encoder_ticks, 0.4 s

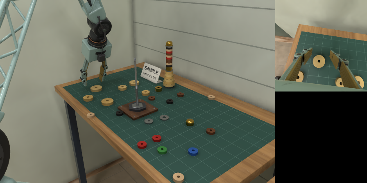R joints 50 39 105 48 26 -92, 665 -576 851, 43 -1 -90, 1 -100 1, 84. Torso joints 8. Camera -501 -74 1343, 75 -50 -42, -57 -82 -4
2612,2492,3247,2594,2343,1001,84,8

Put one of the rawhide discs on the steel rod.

2636,2469,3275,2586,2360,981,84,8
